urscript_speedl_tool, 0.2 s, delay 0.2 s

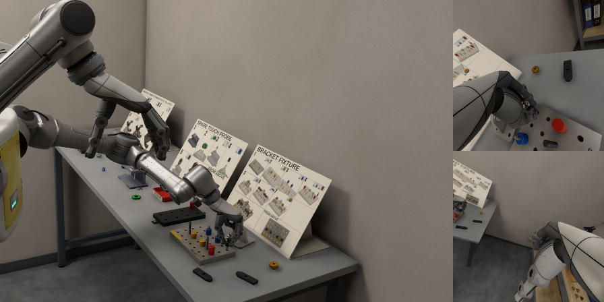R -163 274 815, 0 100 0, 98 0 22, 104, tips 9 -10 133, 25 112 135, 7 113 135, -11 113 131. L 60 761 1400, 0 100 0, -100 0 4, 6, tips 16 -38 134, 26 -62 136, 6 -58 135, -11 -46 60. Base. Camera 815, 2 31 95, 100 -7 0

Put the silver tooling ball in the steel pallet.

speedl(in_tool([0.000, 0.000, 0.000, 0.00, 0.00, 0.00]), a=5) # right
rq_move(0) # right
set_thumb([0.000, 0.000, 0.000]) # right
set_index([0.000, 0.000, 0.000]) # right
set_middle([0.000, 0.000, 0.000]) # right
set_ring([0.000, 0.000, 0.000]) # right
speedl(in_tool([-0.001, 0.001, 0.006, 0.10, 0.08, 0.00]), a=5) # left
rq_move(255) # left
set_thumb([0.000, 0.000, 0.000]) # left
set_index([0.000, 0.000, 0.000]) # left
set_middle([0.000, 0.000, 0.000]) # left
set_ring([0.000, 0.000, 0.000]) # left
set_base([0.000, 0.000, 0.00])
